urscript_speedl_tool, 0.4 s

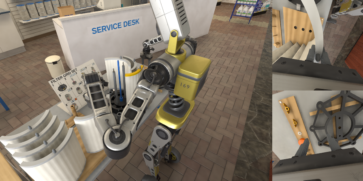R 92 765 1335, 0 100 0, 81 0 -59, 60. L -182 587 529, 1 100 0, 82 -1 -58, 19. Base. Camera 887, 0 63 77, 100 0 0

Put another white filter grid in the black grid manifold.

speedl(in_tool([0.000, 0.000, 0.000, 0.00, 0.00, 0.00]), a=5) # right
rq_move(116) # right
speedl(in_tool([0.085, -0.102, -0.060, 0.00, -0.01, -0.60]), a=5) # left
rq_move(255) # left
set_base([0.000, 0.000, 0.000])
